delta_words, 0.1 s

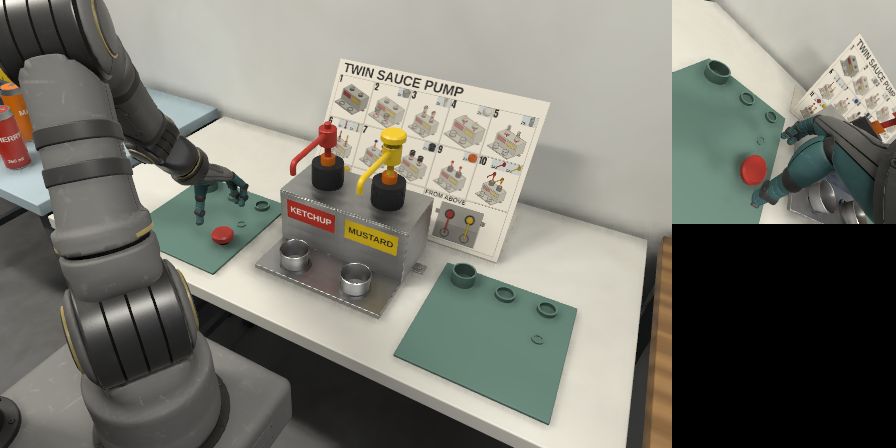R -200 542 757, 0 100 0, 69 1 73, 74, tips 13 -4 105, 20 82 106, 6 83 105. Base. Camera 616, 1 60 80, 100 -2 0

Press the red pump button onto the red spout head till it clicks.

R left 1 down 18 tipaway 1 cw 1t500500500m500500500
